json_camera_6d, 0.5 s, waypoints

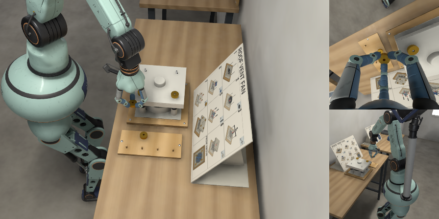R -110 -26 1215, -2 65 76, 85 -39 35, 21, tips 0 -17 146, 16 9 146, -17 10 146. Base. Camera 1071, 1 -64 -77
{"arm": {"position": [-0.110, -0.026, 1.215], "rotation": [-0.525, -0.656, 0.542, 0.851, -0.391, 0.351], "gripper": 0.021, "thumb": [0.000, -0.017, 0.146], "index": [0.016, 0.009, 0.146], "middle": [-0.017, 0.010, 0.146]}, "base": [0.000, 0.000, 0.000]}

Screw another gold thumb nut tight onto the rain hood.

{"arm": {"position": [-0.096, -0.085, 1.255], "rotation": [-0.971, -0.194, 0.137, 0.237, -0.743, 0.626], "gripper": 0.006, "thumb": [0.000, -0.003, 0.139], "index": [-0.003, -0.001, 0.136], "middle": [0.001, -0.001, 0.136]}, "base": [0.000, 0.000, 0.000]}
